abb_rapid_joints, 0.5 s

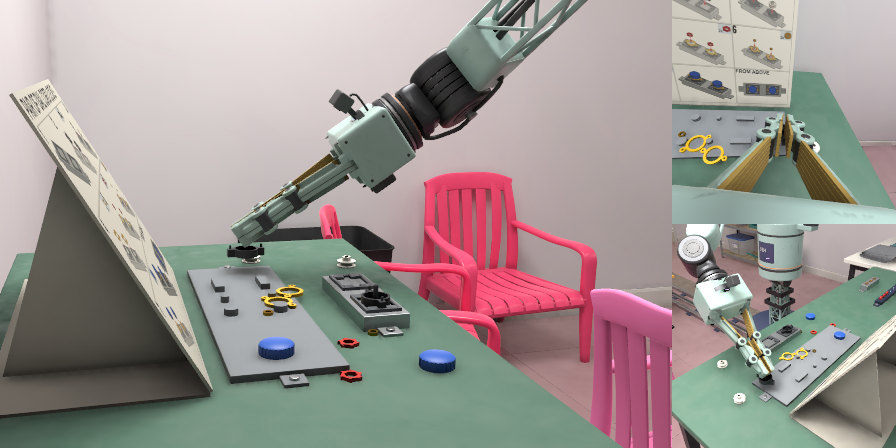R joints -29 71 60 80 41 66, 955 770 67, 12 81 -58, 99 -15 0, 4. Torso joints 147. Camera -75 957 293, 94 -28 -21, -29 -96 2
MoveAbsJ [-29.3,71.4,59.7,80.4,40.8,65.9], vmax, fine, tool0;
g_MoveTo 4.5;
Set_torso [147.3];

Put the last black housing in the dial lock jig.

MoveAbsJ [-32.1,62.6,72.0,81.8,28.1,76.1], vmax, fine, tool0;
g_MoveTo 0.0;
